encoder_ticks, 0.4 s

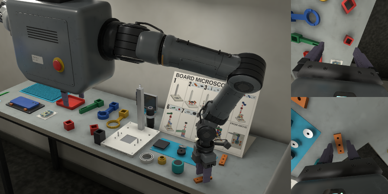R joints 66 72 -123 109 -36 -23 -26, 257 -403 20, 0 0 -100, -59 -81 0, 44. L joints 85 67 -121 123 -60 -20 -130, 315 326 139, 0 0 -100, -100 3 0, 94. Torso joints 512. Base. Camera -789 -844 914, 74 50 -44, 55 -83 -2
2795,2871,645,3288,1636,1791,1747,44,3020,2809,674,3450,1360,1822,569,94,512,0,0,2048

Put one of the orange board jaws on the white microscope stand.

2779,2856,643,3268,1655,1794,1742,44,3020,2809,674,3450,1361,1822,569,94,512,0,0,2048
